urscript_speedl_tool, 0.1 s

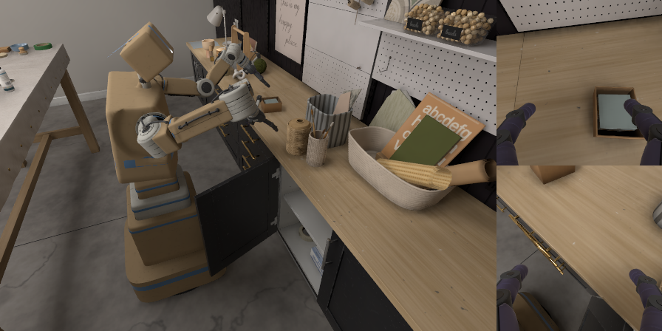R 43 642 1146, 28 78 56, 89 0 -46, 126, tips 0 -72 146, 0 71 146. L 72 569 1522, 68 72 16, 23 0 -97, 111, tips 0 64 146, 0 -63 147. Camera 1428, -2 60 80, 100 3 0

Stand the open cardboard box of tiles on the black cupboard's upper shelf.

speedl(in_tool([0.000, 0.000, 0.000, 0.00, 0.00, 0.00]), a=5) # right
rq_move(0) # right
set_thumb([0.000, 0.000, 0.000]) # right
set_index([0.000, 0.000, 0.000]) # right
speedl(in_tool([-0.086, 0.140, -0.007, -0.06, -0.35, 0.18]), a=5) # left
rq_move(31) # left
set_thumb([0.000, 0.000, 0.000]) # left
set_index([0.000, 0.000, 0.000]) # left
